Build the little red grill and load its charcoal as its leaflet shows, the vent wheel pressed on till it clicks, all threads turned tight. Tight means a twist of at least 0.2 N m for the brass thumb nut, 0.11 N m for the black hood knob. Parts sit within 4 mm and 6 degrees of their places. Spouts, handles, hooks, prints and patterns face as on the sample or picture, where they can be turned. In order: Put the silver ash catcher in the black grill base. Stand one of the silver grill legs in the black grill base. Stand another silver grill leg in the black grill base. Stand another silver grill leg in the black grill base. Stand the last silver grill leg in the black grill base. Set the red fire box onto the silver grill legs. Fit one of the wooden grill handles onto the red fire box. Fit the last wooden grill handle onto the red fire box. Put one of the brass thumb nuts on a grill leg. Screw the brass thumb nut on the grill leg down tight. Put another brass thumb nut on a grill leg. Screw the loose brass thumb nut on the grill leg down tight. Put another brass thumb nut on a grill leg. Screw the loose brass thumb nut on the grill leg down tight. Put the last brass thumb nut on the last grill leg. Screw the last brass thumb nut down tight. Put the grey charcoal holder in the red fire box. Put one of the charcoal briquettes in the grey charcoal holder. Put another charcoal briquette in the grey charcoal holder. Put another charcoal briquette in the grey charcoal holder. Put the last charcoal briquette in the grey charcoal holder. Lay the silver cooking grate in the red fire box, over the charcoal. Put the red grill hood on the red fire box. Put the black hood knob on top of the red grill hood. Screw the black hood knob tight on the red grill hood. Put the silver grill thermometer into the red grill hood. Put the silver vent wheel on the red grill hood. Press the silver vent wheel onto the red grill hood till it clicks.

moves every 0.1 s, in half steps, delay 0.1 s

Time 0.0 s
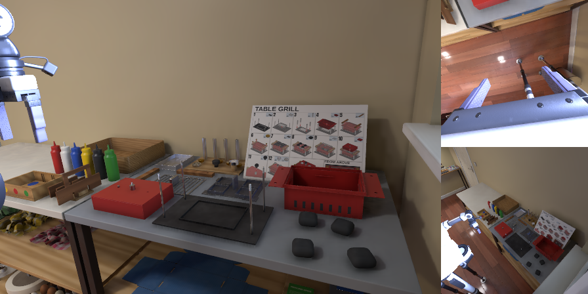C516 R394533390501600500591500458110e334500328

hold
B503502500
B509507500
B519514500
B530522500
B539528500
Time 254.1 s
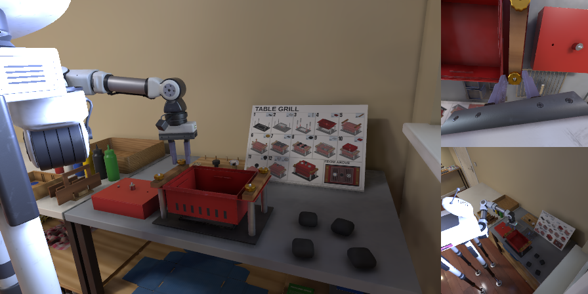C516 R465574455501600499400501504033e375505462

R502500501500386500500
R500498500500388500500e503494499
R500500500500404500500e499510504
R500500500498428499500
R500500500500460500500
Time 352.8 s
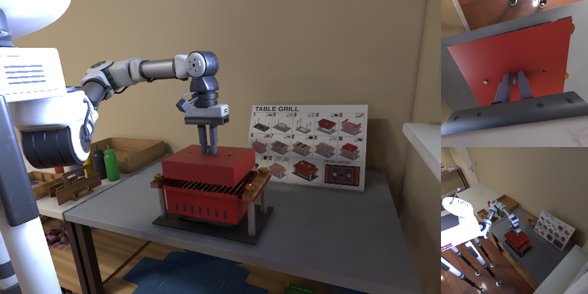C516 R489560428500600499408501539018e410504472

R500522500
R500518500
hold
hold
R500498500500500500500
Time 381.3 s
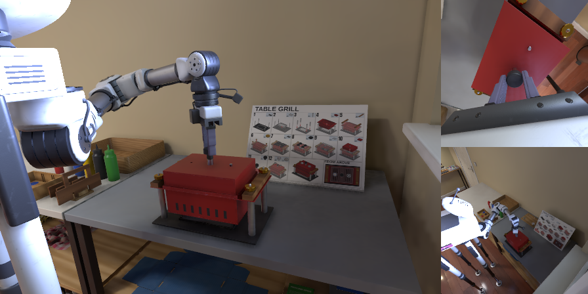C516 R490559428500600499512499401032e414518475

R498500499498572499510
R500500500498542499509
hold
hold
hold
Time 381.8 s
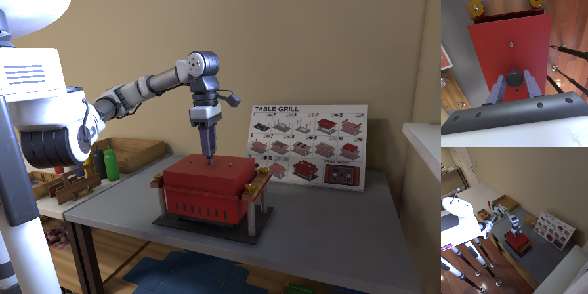C516 R490559428500600499469499405042e416523476

hold
R500500500500500500500
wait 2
R500500500500456500500e491476497
R500500500500412500500
R500500500501386503500
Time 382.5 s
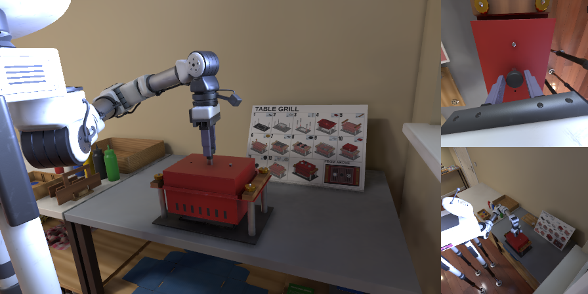C516 R490559428500600498487499401041e415521476

R500500500499386502500
R500500500500386500500
R500500500500386500500
R498498499500384500500e483444483
R500500500499384502500
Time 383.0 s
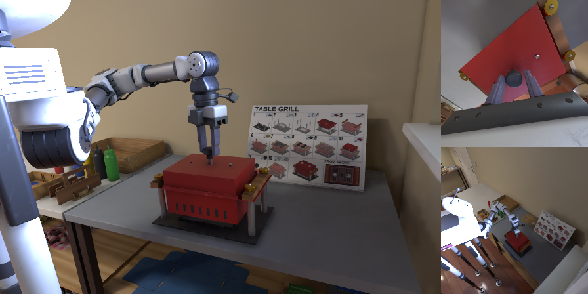C516 R490559428500600499582499442041e411507472

R500500500499386502500e491466488
R500500500500386500500e498488495
R500500500500384500500e499508502
R500498500500384500500e498498499
R500500500499386502500e501506503
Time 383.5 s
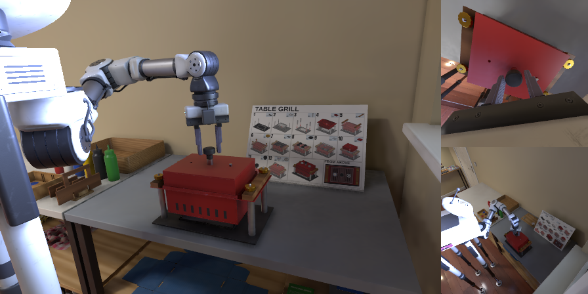C516 R490559428500600498596500528041e410503471

R500500500499386502500e499492497
R500502500500386500500e502504501
R500500500502384501500e497500501
R500500500500384500500e501508503
R500500500499384502500e498498499
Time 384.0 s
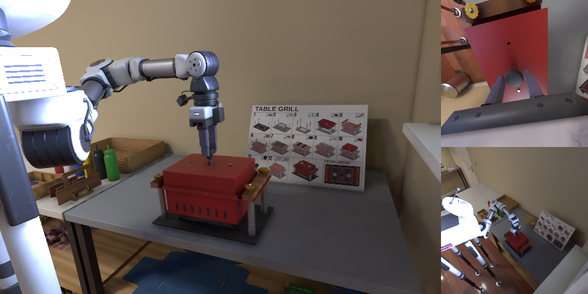C516 R490559428500600499529501596041e410503471

R500500500499386502500e500500500
R500500500499386502500e499494497
R500500500500386500500e498500499
R500500500502384501500e499494497
R500500500502384501500e502502501
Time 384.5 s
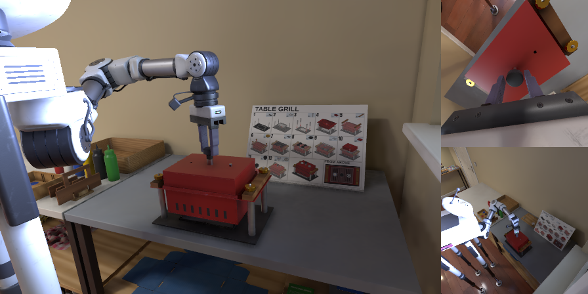C516 R490559428500600498436502577041e409502471

R500500500499386502500e501506503
R500500500499386502500e499502502
R500500500499386502500e500500500
R500498500500384500500e499494497
R500500500500388500500
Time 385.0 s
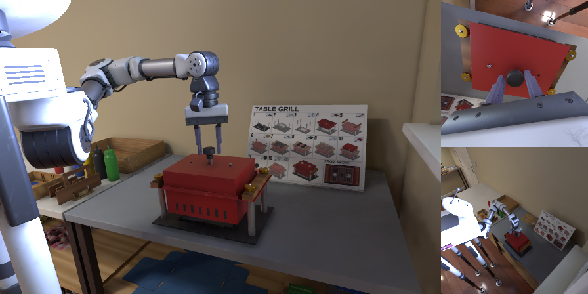C516 R490559428500600498401500489041e409502471

R500500500502404501500e497466486
R500500500501428503500
R501500498500460500500
R500500500498484499500
hold
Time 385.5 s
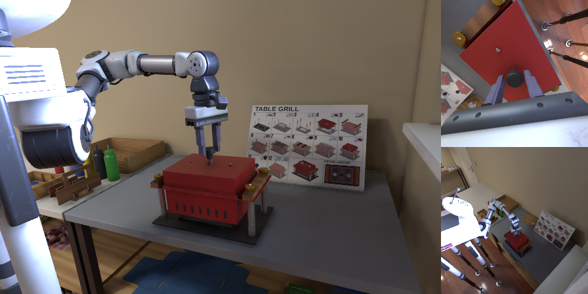C516 R490559428500600499427499432041e408497468

R500500500500500500460
R500500500
hold
hold
hold
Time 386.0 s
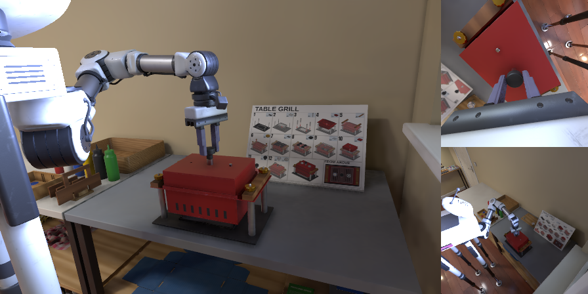C516 R489559428500600499427499432032e408496468

hold
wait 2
R500500500500544500500
R500500500500588500500
R500500500500614500500
R500500500501614498500e511558521
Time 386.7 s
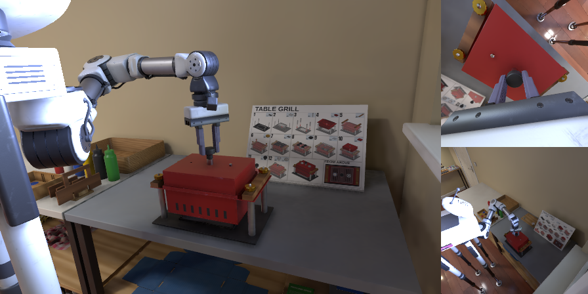C516 R489559428500600499404500474032e410502471

R500500500499614497500
R499500502498614499500
R499500502499616497500
R500500500499616497500e506528506
R500500500499614497500e503516503
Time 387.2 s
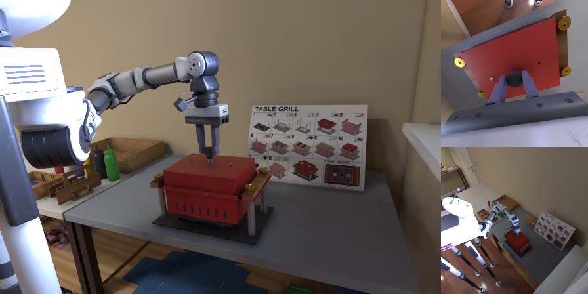C516 R489559428500600498419501559032e412513474

R500500500499614497500e498500499
R500500500499616497500e497506501
R502500501497616497500e499512502
R503500499497616497500e498502499
R503500499496614499500e497502501
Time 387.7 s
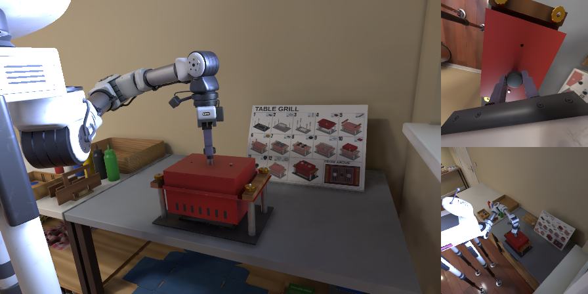C516 R489559429500600499505501600032e413515475

R501500498498614499500e496498501
R500500500498614499500
R500500500498616499500e498500499
R500500500498616499500e503502499
R501500498498616499500e497488497
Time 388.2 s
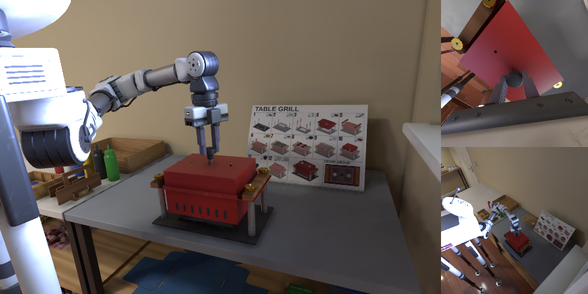C516 R490559429501600499586500551032e413515475

R501500498500616500500e504504501
R500500500500614500500e500498500
R500500500500614500500e502502501
R500500500500614500500e504506501
R500500500500616500500e502502501
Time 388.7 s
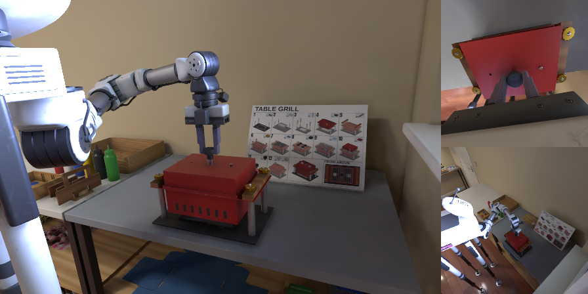C516 R490559428500600499590499456032e413514474

R501500498500616500500e502500501
R500500500501616498500e496494499
R498500499499616497500e502510501
R498500499498612499500
R501500498498594499500
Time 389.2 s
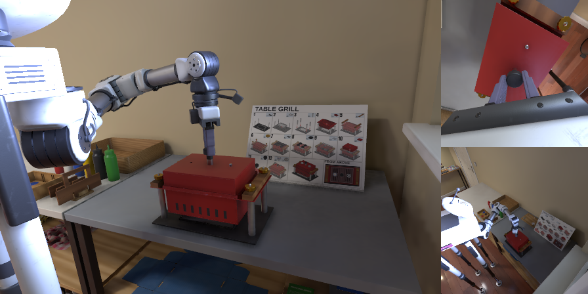C516 R490559428500600499502499400032e414517475

R501500498498572499510
R500500500498542499500
hold
hold
hold
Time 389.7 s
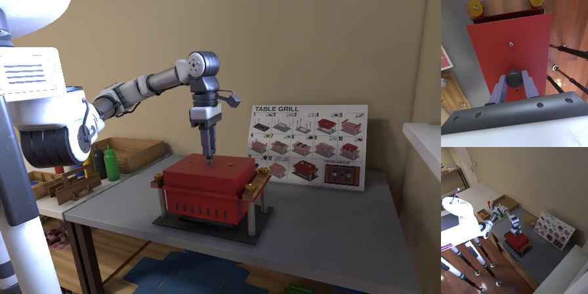C516 R490559428500600499468499405036e415521476

hold
hold
hold
R500500500500456500500
R500500500500414500500
R500500500500390500500
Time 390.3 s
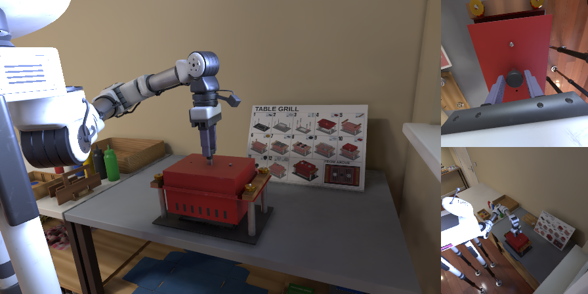C516 R490559428500600498477498403042e415520476

R498500499499388502500e485448488
R500500500499386502500
R500500500499386502500
R500500500500386500500
R500500500500388500500
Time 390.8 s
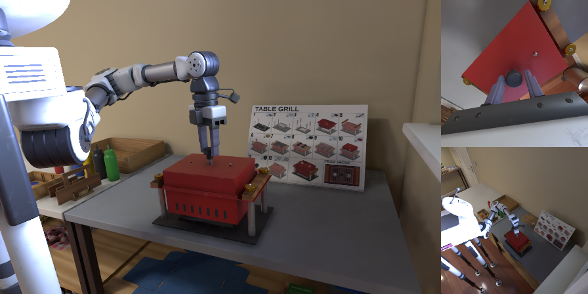C516 R490559428500600498567499426042e411508473

R500500500499388502500e495476492
R500500500499388502500e499492496
R500500500499386502500e501508503
R500498500502386501500e500498500
R500498500500386500500e497502501
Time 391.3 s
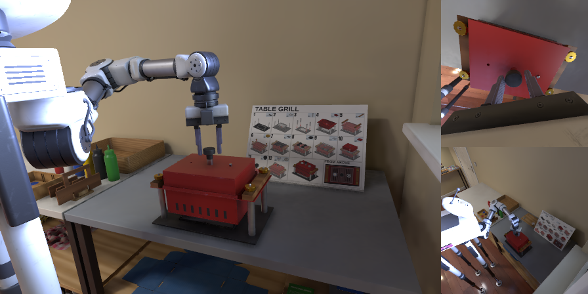C516 R490559428500600498599500514042e410503471

R500500500500390500500e497494497
R500502500499408502500e503510503
R500500500499430502500e503506503
R500500500500460500500
hold
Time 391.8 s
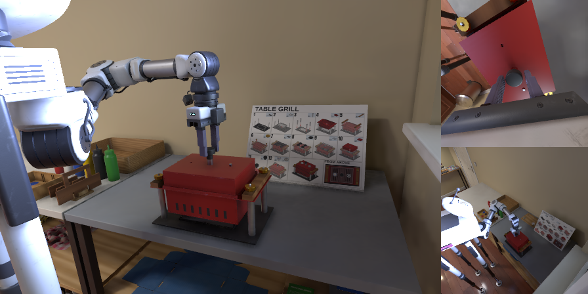C516 R490559428500600498552502586042e410503471

hold
R500500500500500500460
R500500500500500500460
R500500500500500500460
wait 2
R500500500500500500467
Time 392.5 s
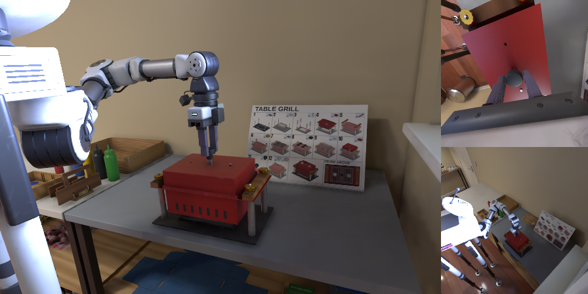C516 R489559428500600498549501587033e410503471

hold
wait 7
R500500500500540500500
R500500500500580500500
R500500500500604500500
R500500500500604500500
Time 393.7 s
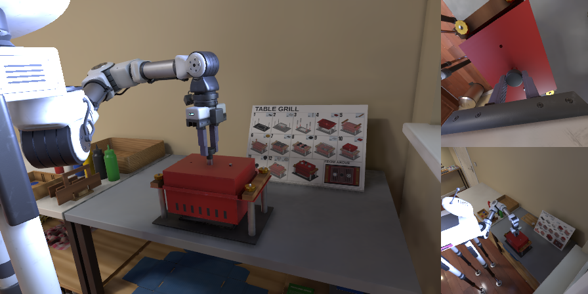C516 R489559428500600498576501565032e411509473

R500500500499604497500
R500500500499604497500e504528506
R500500500499606497500e502510501
R500500500501606498500e499506502
R500500500499606497500e498498499
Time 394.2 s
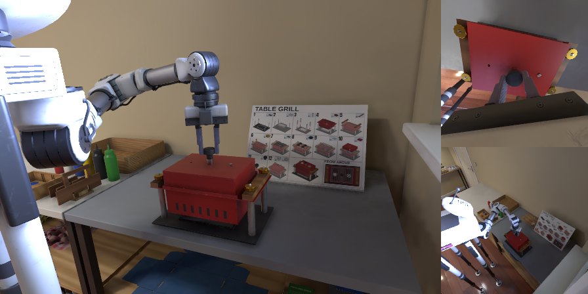C516 R489559428499600498599500490032e413514474

R500500500499604497500
R502500501499604497500e497504501
R502500501499602497500e496502501
R502500501499588497500
R500500500497566497500
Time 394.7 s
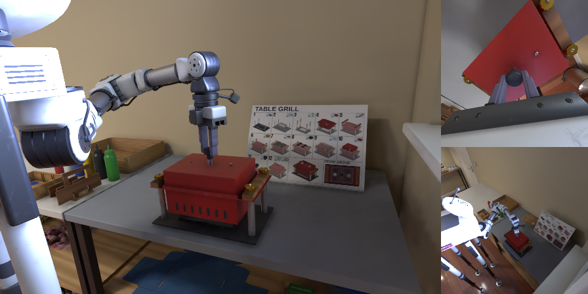C516 R489559428499600499554500416032e413514474

R500500500497538497500
hold
R501500498498504499500
hold
hold
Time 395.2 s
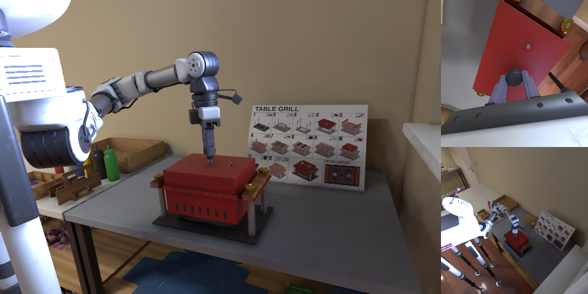C516 R489559428500600500526500403032e414517475

R500500500
R500500500498510499500e492492499
R502500501498528499500e489476496
R502500501498532499500
R502500501498520499500
R500500500
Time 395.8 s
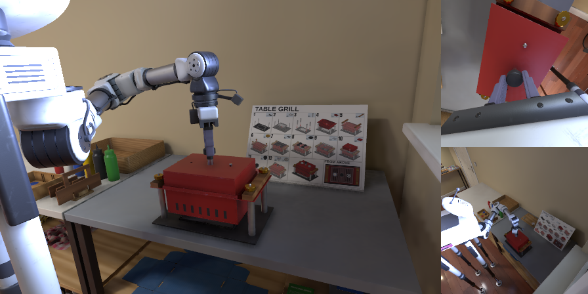C516 R489559428500600499512499401032e413514474

hold
hold
R500500500500506500514
hold
hold
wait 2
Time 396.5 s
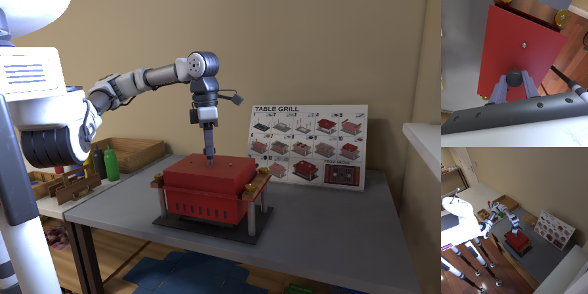C516 R489559428500600499511499401037e413514474

hold
hold
hold
R500484500500496500500
R499468502500492500500
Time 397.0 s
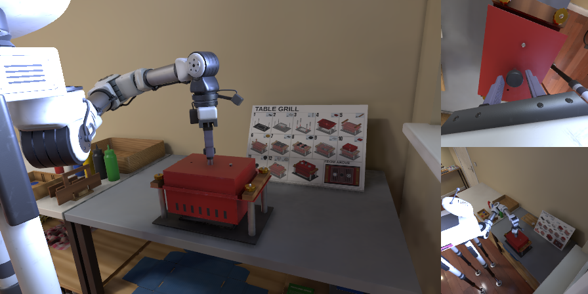C516 R489559428500600499510499400046e413514474

R503460514500480500500
R504464529500470500500e484470492
R508474543500462500500
R509486552500460500512
R512496555500460500500
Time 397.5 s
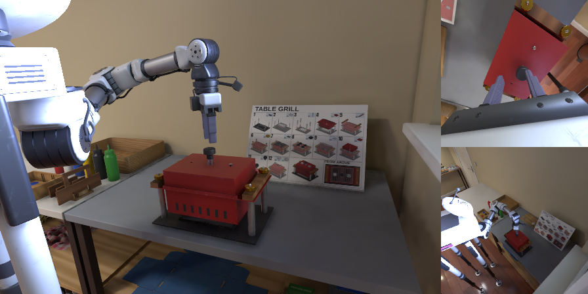C516 R491551435500600499532499405046e410509473

R513500558500460500500
R513504558500458500500
R512506555500458500500
R512508555500460500500
R512510555502460501500
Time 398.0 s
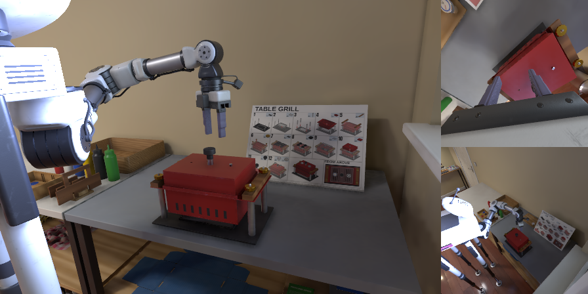C516 R494551450500600498566498425058e408507472

R512512555502460501500
R512512555502460501500
R512512555501458498500
R512512555501458498500
R512512555500460500500
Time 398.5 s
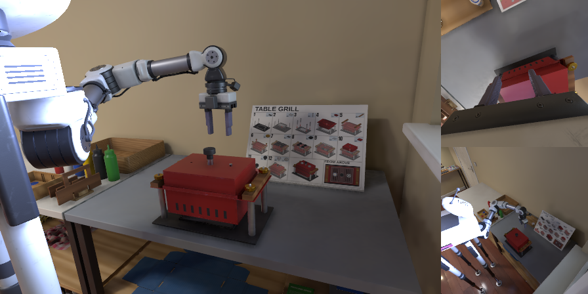C516 R497554464501600499588499453058e408507472

R512512555500460500500
R512514555502460501500
R512514555502460501500
R512512555500460500500
R512512555501458498500
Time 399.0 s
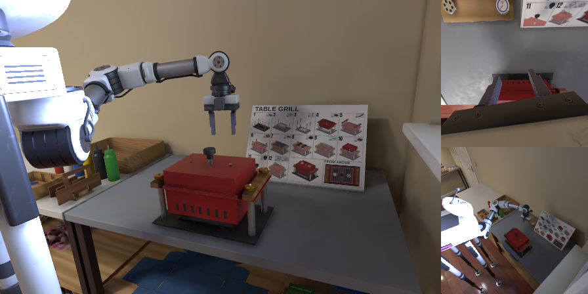C516 R501558478500600499599500486058e411507473

R512514553500458500500
R512514553500460500500
R512514555500460500500
R510516555502460501500
R511518553502460501500
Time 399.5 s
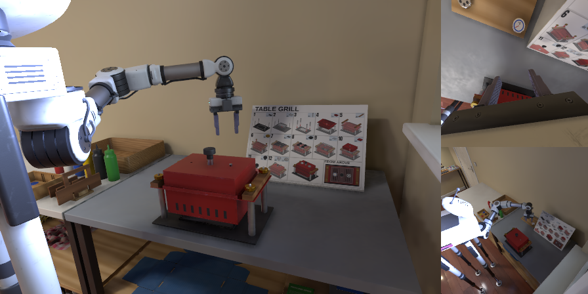C516 R504561491501600499598500518058e414508473

R511522551502460501500
R511524551501460498500
R510528548501458498500
R510532548500458500500
R510534544502460501500
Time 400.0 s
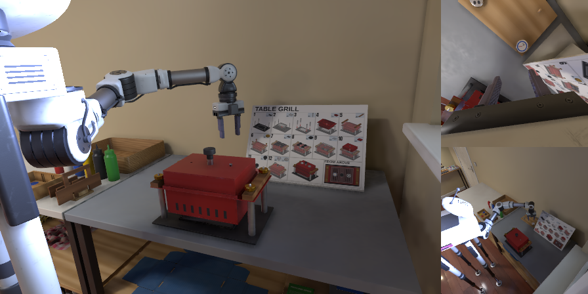C516 R507568505501600499584500554058e422512474

R508538541502460501500
R508542537500460500500
R508548531500460500500
R506552525500460500500
R504550518503462499500
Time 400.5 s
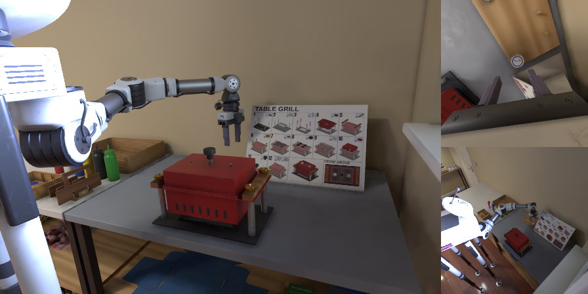C516 R509577513500600499563500578058e427517474

R502548511503466499500
R502538505500476500500
R499528502500484500500
R500514500
hold
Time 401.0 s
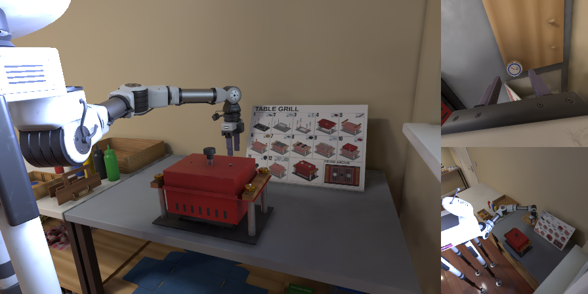C516 R509587515501600500543500590058e428522475

hold
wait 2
R499514502
R499528502
R499542502
R500546500
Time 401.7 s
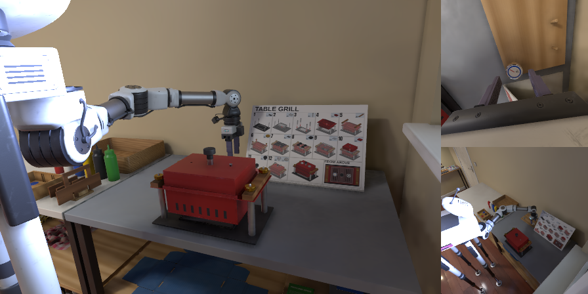C516 R509592515501600500543500590058e428524475

R500540500
R500526500
R500512500
hold
hold
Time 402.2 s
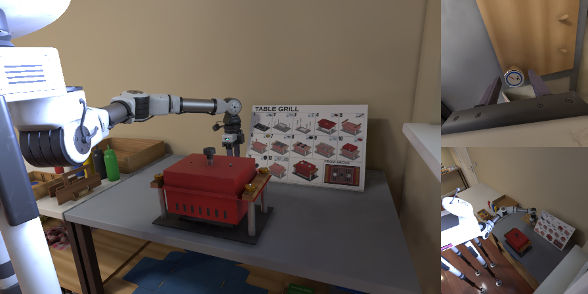C516 R509598515501600500543500590058e428527475

R499500502500500500460
R499500502500500500460
R500500500500500500460
hold
hold
hold
hold
R500500500500500500460
R500500500500500500490
R500500500500500500490
R500500500500500500490
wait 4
R500482500
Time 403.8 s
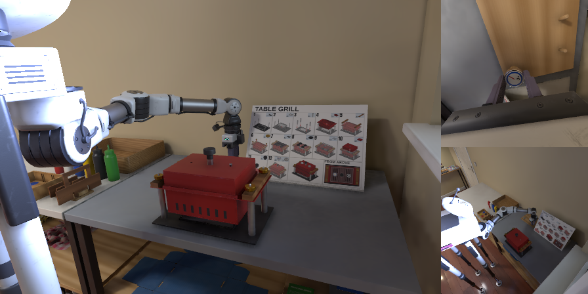C516 R509598515501600500543500590038e428527475

R499460497
R495430490
R490416475
R482414451
R472424430e445440493
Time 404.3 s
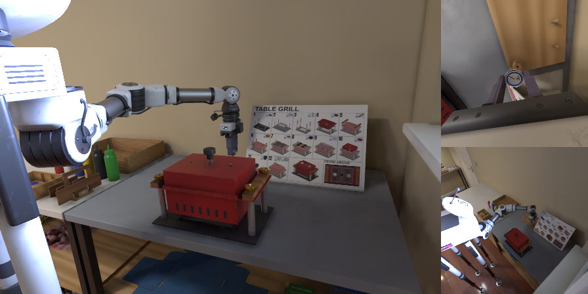C516 R507582510501600500543499590038e423518475

R465436415
R463444408
R463450403
R461454403
R459458402497502501500
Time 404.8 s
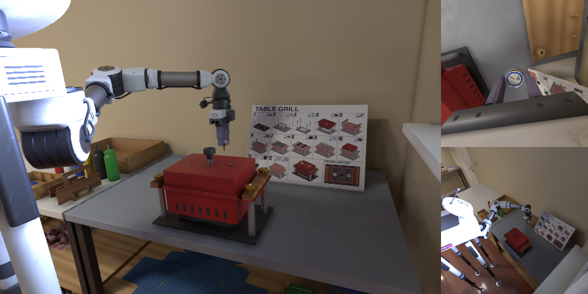C516 R498568488501600501543499590038e408505472

R460460400e450492492
R460460400e453498494
R462460401
R460460400e464492489
R460460400e470506495
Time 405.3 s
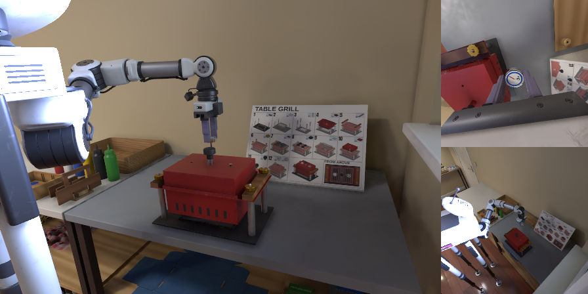C516 R487558463501600500544500590038e397502469

R460462400e472502494
R462464401
R463474403
R468484414
R478500439
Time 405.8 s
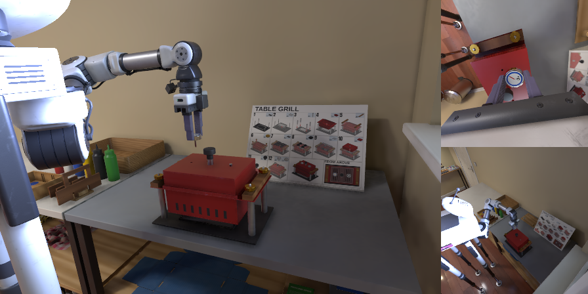C516 R478551441500600500544500590038e392500467

R488512464
R495512485
R498506495500502500500
hold
hold
